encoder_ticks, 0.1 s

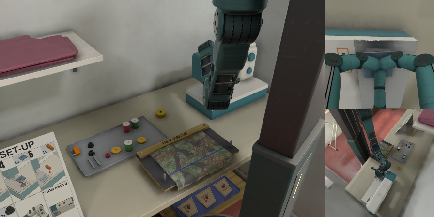R joints 48 19 97 -41 -109 -112, 292 -334 88, -2 4 -100, 69 73 2, 5, tips 0 -9 134, 7 4 136, -13 7 136. Torso joints 677. Base. Camera -260 671 771, 56 -62 -55, -75 -66 -2
2592,2263,3147,1576,812,778,5,0,-9,134,7,4,136,-13,7,136,677,0,0,2048

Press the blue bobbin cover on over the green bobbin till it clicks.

2600,2280,3101,1593,810,781,0,0,-7,133,0,0,130,-5,3,131,677,0,0,2048
